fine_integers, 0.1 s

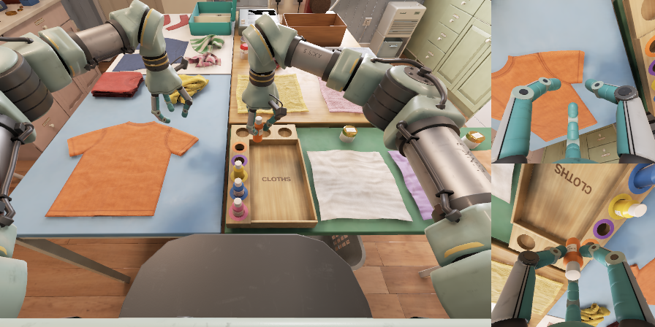R 573 -37 131, 1 0 -100, 1 100 0, 24, tips 0 -19 146, 17 10 146, -18 11 146. L 626 221 139, 0 0 -100, -1 -100 0, 44, tips 0 30 147, 26 -15 147, -26 -15 147. Base. Head 0 52. Camera 103 1 555, 62 0 -79, 0 -100 0
57318,-3710,13120,114,31328,-5,2410,0,-1946,14618,1688,978,14626,-1833,1063,14576,62553,22136,13949,31389,-178,28,4428,0,2996,14669,2639,-1494,14680,-2598,-1526,14662,0,0,0,5,9003

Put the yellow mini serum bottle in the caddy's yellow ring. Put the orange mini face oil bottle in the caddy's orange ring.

57665,901,12530,115,31251,119,969,0,-754,14077,176,168,13824,-206,107,13676,62538,22194,13978,31401,-171,43,4433,0,3054,14657,2651,-1495,14674,-2652,-1547,14659,2,-17,0,3,9003
